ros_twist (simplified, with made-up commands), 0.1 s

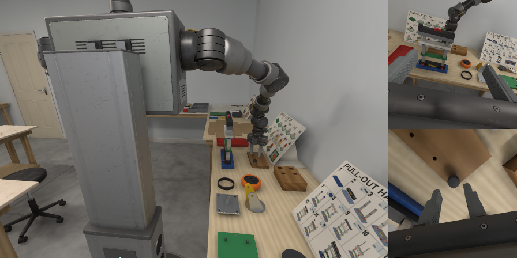R 474 -542 854, 0 0 -100, -51 -86 0, 37. L 469 72 1182, 0 -99 -16, -100 0 0, 110. Base. Camera -523 -279 1353, 94 11 -33, 11 -99 -2

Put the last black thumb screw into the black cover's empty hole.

right_twist: {linear: {x: 0.001, y: 0.000, z: -0.006}, angular: {x: 0.00, y: 0.00, z: 0.00}}
right_gripper: {position: 0.037}
left_twist: {linear: {x: 0.000, y: 0.000, z: 0.000}, angular: {x: 0.00, y: 0.00, z: 0.00}}
left_gripper: {position: 0.110}
cmd_vel: {linear: {x: 0.000, y: 0.000}, angular: {z: 0.00}}
